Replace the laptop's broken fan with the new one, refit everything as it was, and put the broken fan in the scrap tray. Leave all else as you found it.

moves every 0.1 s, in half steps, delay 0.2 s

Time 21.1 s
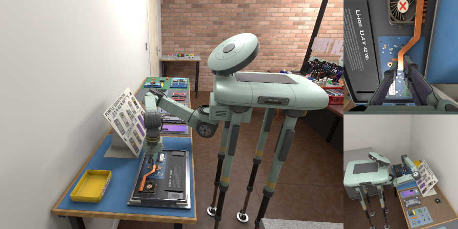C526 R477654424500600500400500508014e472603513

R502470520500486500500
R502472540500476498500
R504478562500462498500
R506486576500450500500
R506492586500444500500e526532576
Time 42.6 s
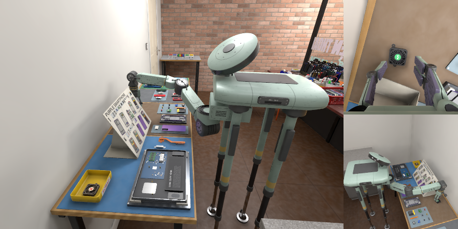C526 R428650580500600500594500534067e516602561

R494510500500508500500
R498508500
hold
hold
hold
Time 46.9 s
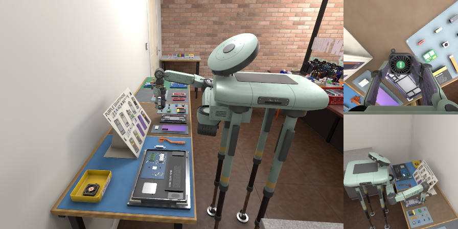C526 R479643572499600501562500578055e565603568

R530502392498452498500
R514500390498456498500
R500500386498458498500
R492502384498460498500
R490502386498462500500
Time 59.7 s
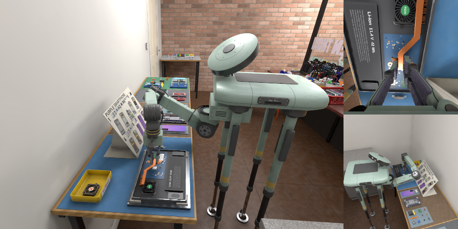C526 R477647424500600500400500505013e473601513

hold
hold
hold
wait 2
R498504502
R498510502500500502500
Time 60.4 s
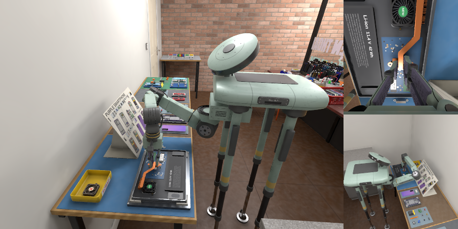C526 R477650423500600500400500507013e472601513

R500514502
R500514500
R500512500
R500512500
R500512500
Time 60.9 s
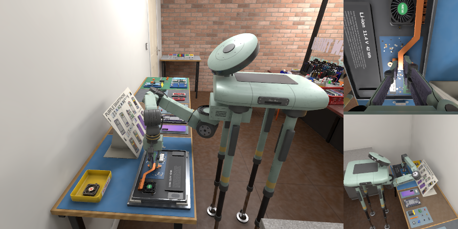C526 R477652424499600500400499508013e472602513

R500508500
hold
hold
hold
R500500500500500500511
hold
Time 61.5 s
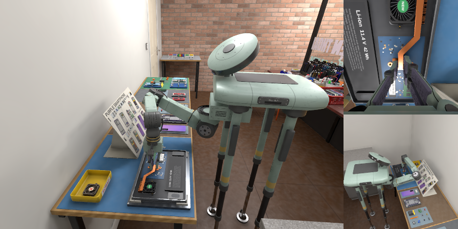C526 R477655424500600500400500507013e472603513

hold
hold
hold
hold
R500496500
R500486500
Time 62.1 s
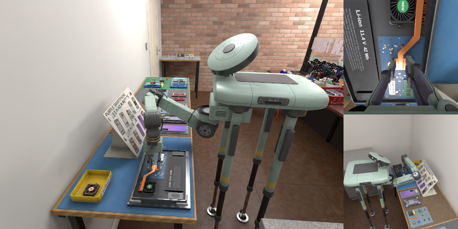C526 R477655424500600500400500507024e472603513

R500474502500498500500
R500466504500496500500
R500466514500488500500
R502472526500476500500
R504480540500464500500
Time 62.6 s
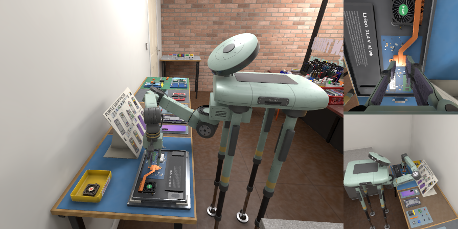C526 R477649424499600500400499505024e473601514

R504486554500454500500
R504490562502446500500
R502494564502442500500e516526554
R504496564502440498500e528510560
R504498564502442498500e538496562
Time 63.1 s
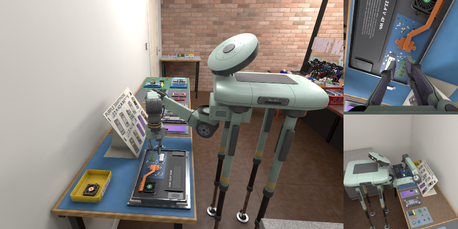C526 R478644437499600499406499465024e474607523

R504500564502444500500e544492562
R504502564500442500500e548498562
R504502564500440500500e550502560
R504504564502442500500e552502558
R504508564502442500500e558498556
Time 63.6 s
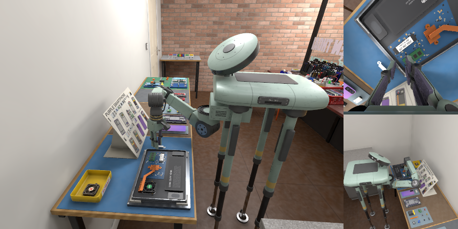C526 R479644455500600499437499422024e485608540

R504514560502444500500e558500552
R504518554502450500500e556500546
R504524544500460500500e544512536
R502524530500474500500e526518524
R500522516502484500500e516506514
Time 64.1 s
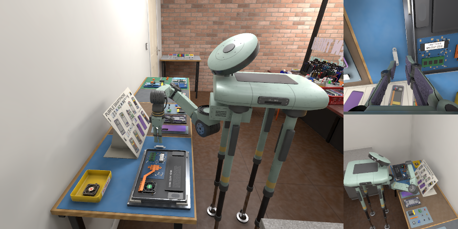C526 R480648471499600500482500402024e500608555

R500516506502492500500e514492508
R500510502e514486504
R500506502e512486502
hold
hold
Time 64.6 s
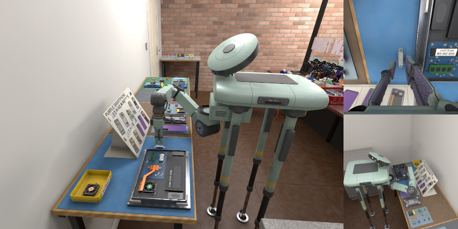C526 R481652474499600500492500400024e506609559

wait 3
R500506498
R500516498500500498500
R500526500
R500532500
R500530500500498500500
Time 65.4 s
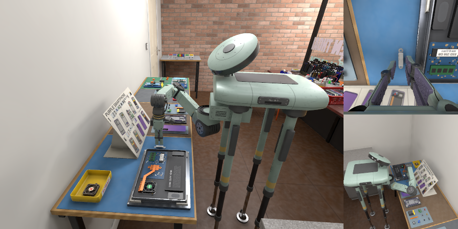C526 R481654474500600500492500400024e506609559

R500520500
R500512500
R500508500
hold
hold
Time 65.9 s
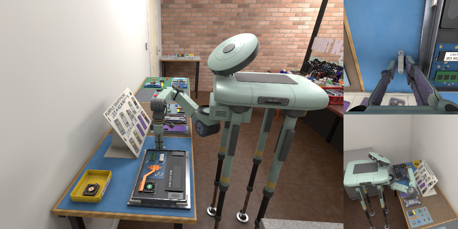C526 R481660474500600500493500400024e505612560

R500500500500500500483
hold
hold
hold
hold
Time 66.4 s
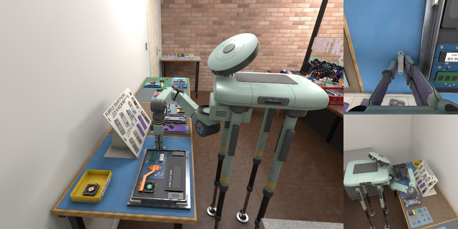C526 R481661474500600500493500400017e505612560

hold
hold
hold
hold
hold
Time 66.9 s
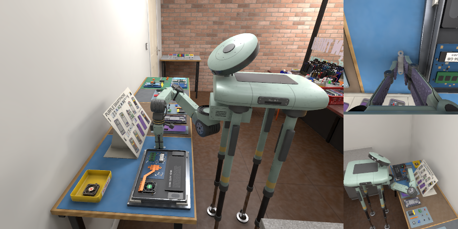C526 R481661474500600500493500400014e505612560

R500490500
R500478498
R500460494
R498446484
R498440460
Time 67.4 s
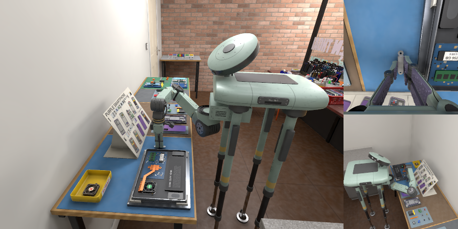C526 R481659474500600500493500400013e505611559

R496446436e462444446
R494460416e452442430
R494474404e432468420
R494488396e420490410
R494498394e418508406
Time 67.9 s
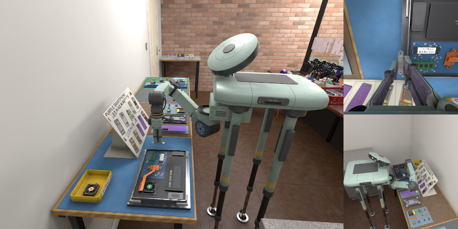C526 R480645461501600501493501400013e497599548

R494504396e426512404
R494510402e444504410
R496514418e458506426
R496518438e462526444
R498522462e470534464
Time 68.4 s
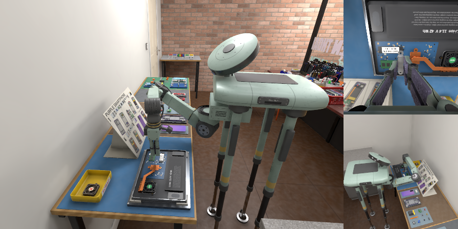C526 R478644433501600501493501400013e478598522

R498522484
R500514496
R500508500
R500504500
hold
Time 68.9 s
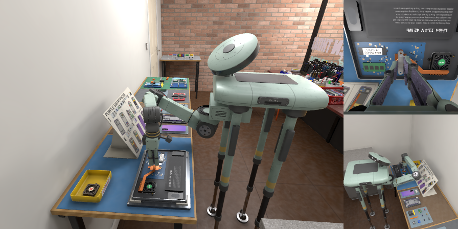C526 R477649424501600500493500400013e472603513

hold
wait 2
R498506500
R498512500498502502500
R498514502
R500514502500500500500
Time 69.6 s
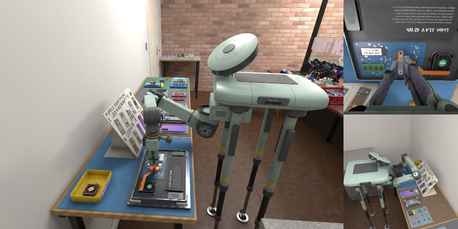C526 R477651424500600500493500400013e471604513

R502512500
R500508498
R500504500
R500502500
hold
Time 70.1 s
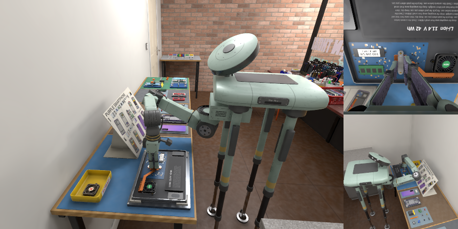C526 R477653424500600500493500400013e471605514

hold
R500500500500500500510
hold
hold
hold
R500498500
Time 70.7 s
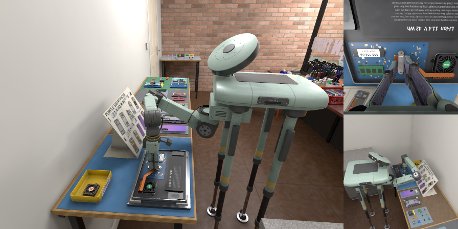C526 R477654424500600500493500400020e471605514

R500492500
R500488500
R500490500
hold
R500498500
